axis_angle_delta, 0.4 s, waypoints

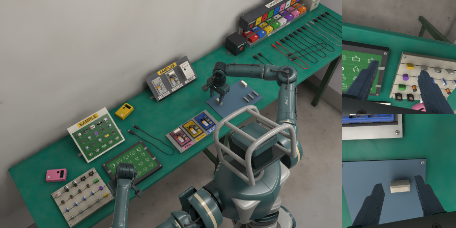R 499 -278 71, 0 1 -100, 98 19 0, 46. L 344 392 133, 22 13 -97, -1 99 14, 60. Base. Camera -282 543 1474, 49 -33 -81, -60 -80 -3

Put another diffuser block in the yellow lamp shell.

right position: 0.1 -2.4 -2.3; rotation: -0.05 0.02 -1.00 7.1
left position: 0.0 0.0 0.0
base: 0.0 0.0 0.0
